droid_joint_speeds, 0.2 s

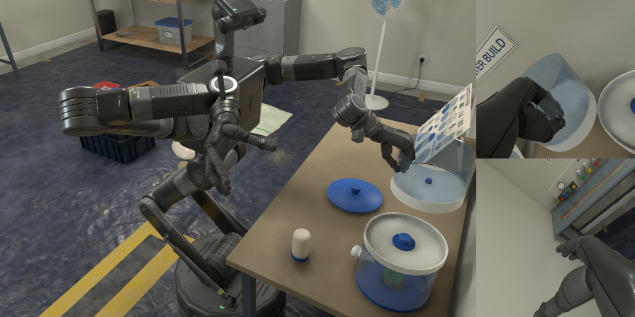R joints 26 119 8 138 -124 97 8, 375 -466 531, 95 -28 -16, -31 -92 -22, 96, tips 15 -12 123, 21 106 124, 4 106 125, -13 107 122, -28 104 102. L joints 107 9 -96 87 -132 91 -85, 593 -7 308, 28 9 -95, -92 -27 -30, 0, tips 16 -40 123, 21 -54 125, 6 -49 123, -12 -49 122, -28 -51 109. Torso joints 250. Base. Camera 666 -968 940, -44 70 -56, 86 51 -3

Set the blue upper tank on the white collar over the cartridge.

[0.01, 0.01, 0.02, -0.01, 0.02, 0.00, -0.01, 0.00, 0.000, 0.000, 0.000, 0.000, 0.000, 0.000, 0.000, 0.000, 0.000, 0.000, 0.000, 0.000, 0.000, 0.000, 0.000, 0.03, -0.46, 0.05, -0.29, 0.07, -0.21, -0.18, 1.00, 0.000, 0.000, 0.000, 0.000, 0.000, 0.000, 0.000, 0.000, 0.000, 0.000, 0.000, 0.000, 0.000, 0.000, 0.000, -0.004, 0.000, 0.000, 0.00]
